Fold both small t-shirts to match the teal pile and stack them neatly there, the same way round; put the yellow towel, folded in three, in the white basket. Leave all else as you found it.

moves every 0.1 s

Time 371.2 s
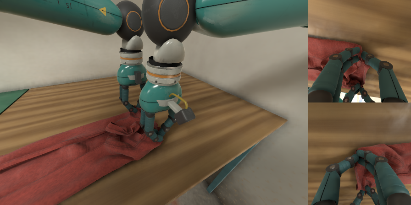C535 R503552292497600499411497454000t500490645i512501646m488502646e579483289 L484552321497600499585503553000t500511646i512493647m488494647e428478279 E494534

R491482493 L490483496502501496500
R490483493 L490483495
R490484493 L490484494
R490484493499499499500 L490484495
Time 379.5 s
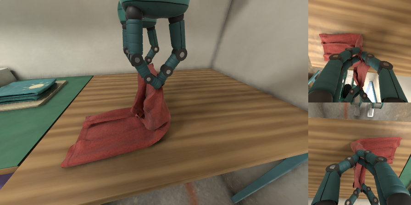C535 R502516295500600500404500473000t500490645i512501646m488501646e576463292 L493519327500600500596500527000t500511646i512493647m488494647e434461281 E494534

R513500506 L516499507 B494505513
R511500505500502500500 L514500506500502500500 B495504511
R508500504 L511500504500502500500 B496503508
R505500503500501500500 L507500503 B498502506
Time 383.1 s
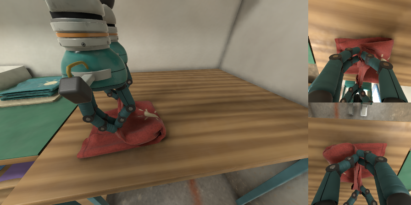C535 R477541289500600500403500477000t500490645i512500646m488501646e552478292 L471541323500600500597500522000t500511646i512493647m488494647e414471276 E494534

R486513496 L486512497
R486513496 L486513497
R486513497 L486513496
R485514497 L486513496
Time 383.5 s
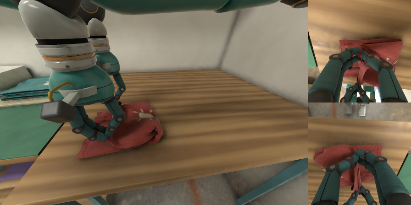C535 R471546287500600500403500477000t500490645i512500646m488501646e546481290 L465547321500600500597500522000t500511646i512493647m488494647e409474274 E494534

R486514497 L486513497
R488512497 L488511498
R490510497 L490509498
R492508498 L493507498
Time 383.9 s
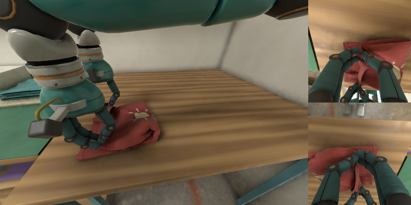C535 R466552286500600500403500477000t500490645i512500646m488501646e541484288 L460551320500600500597500522000t500511646i512493647m488494647e406476271 E494534

R494506499 L495506498
L497503499
hold
hold
R500500500
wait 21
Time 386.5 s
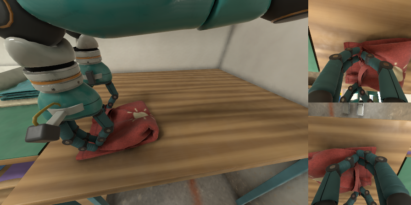C535 R465553286500600500403500477000t500490645i512500646m488501646e539485288 L459552320500600500597500522000t500511646i512493647m488494647e405477271 E494534

R496504499501500494500 L496504499502500494500
R492508498503500487500 L492508498503500487500
R488510497504500484500 L488511498504500483500
R489509498504500485500 L490509498504500484500
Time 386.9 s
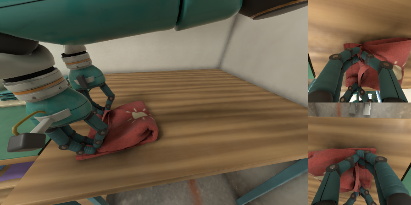C535 R463555286515599503404515477000t500490645i512500646m488501646e527485283 L457555320515599503596484522000t500511646i512494647m488494647e397480265 E494534

R495505499503500490500 L494506499502500491500
R499501500
hold
hold
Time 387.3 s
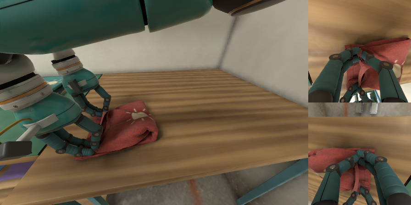C535 R461557285524597506406525478000t500490645i512500646m488501646e520484279 L455556319523597505595476522000t500511646i512494647m488495647e393481262 E494534

R498501499 L499501499
R497502499t500520489i500485491m500486492 L498501499t500476486i500518490m500516491
R497502499t500503496i500504497m500504497 L497502499t500493494i500501496m500500497
R497502500t500487500i500521500m500519500 L497502500t500510499i500485499m500484500
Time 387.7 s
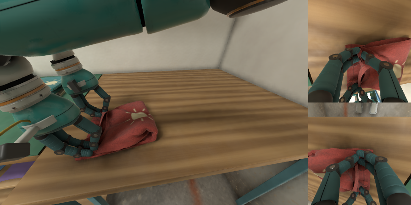C535 R461557285524597506406524478000t500490644i512501646m488502646e520485279 L455557319523597505595476522001t500511646i512493647m488494646e393482262 E494534

R496502499t500482501i500521500m500524501 L496502500t500515500i500482500m500481501
R496501499t500482503i500523502m500523502 L496502499t500518501i500481501m500480501
R497501499t500491501i500516501m500514501 L497501499t500514500i500490500m500490500
R497502499i500513501m500511501 L497502499t500510500i500496500m500493500
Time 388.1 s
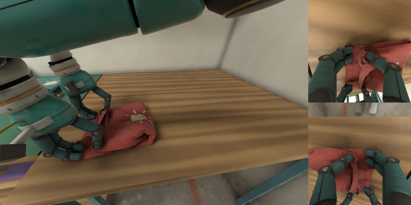C535 R459557285524597506406524478032t500473646i512522646m488522645e518485278 L453557319523597505595476522035t500527645i512475646m488477646e392482261 E494534

R496504499i500510501m500509501 L497502499
R495504499i500509501m500509502 L496502499t500497500i500502500m500500501
R496504499i500509502m500509502 L496503499t500488498i500507499m500505500
R497505499i500509502 L496503500t500479495i500512497m500511498
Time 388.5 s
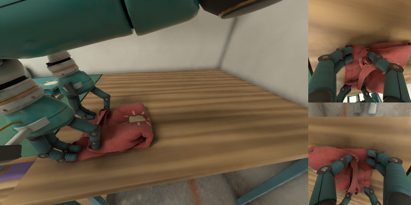C535 R458558285524597506406524478034t500473645i512525645m488523645e517485277 L452558319523597505595476522033t500528645i512477646m488479645e391482260 E494534

R497505499i500509502m500510503 Lt500479493i500514496m500512496
Ri500510503m500511503 Lt500488497i500509498m500508498
Lt500498500i500503500m500503500
Ri500511503m500512503 Lt500503503i500499502m500500502
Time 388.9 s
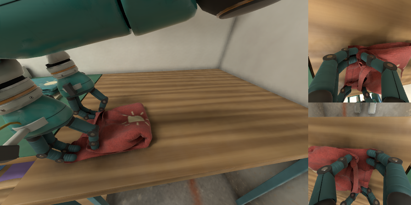C535 R457557285523597506405524478034t500473645i512524645m488523645e516485277 L451558318523597505595477522006t500511641i512489643m488488643e391482260 E494534

Ri500511503m500512504 Lt500504503i500498502m500499502
Rm500513504 Lt500504503i500498502
Ri500512504m500513504 Lm500499501
Rm500514504 Lt500502501m500499501
Lt500502501
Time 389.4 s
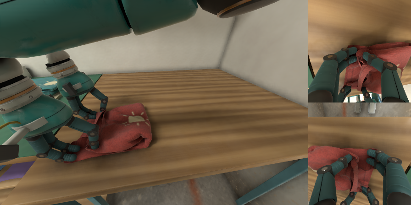C535 R457557285523597506405524478035t500473645i512525646m488524646e516485277 L451558319523597505595477522012t500515644i512486646m488487645e391482260 E494534

Ri500512503m500514503
Rm500515503 Li500499500
Lm500498501
Lt500502501i500499501
Rm500516503
Ri500513503
hold
Lm500499501
Rm500516502
Ri500513502m500517502
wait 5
R500505499499500503500e505499504 L500499500499500503500
